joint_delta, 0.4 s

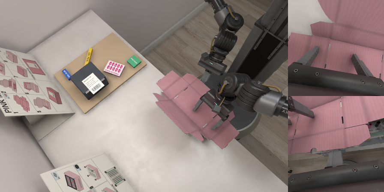R joints -5 20 -77 98 53 -39 27, 298 -80 -14, 67 18 -72, 9 -98 -15, 0. L joints 37 15 -90 92 -31 -74 118, 424 39 17, 49 -2 -87, -4 -100 0, 96. Torso joints 930. Base. Camera 742 107 864, -22 -34 -91, -74 67 -7

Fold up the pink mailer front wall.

R499508509583538453427500 L502496491487508512499500 T499 B500500500
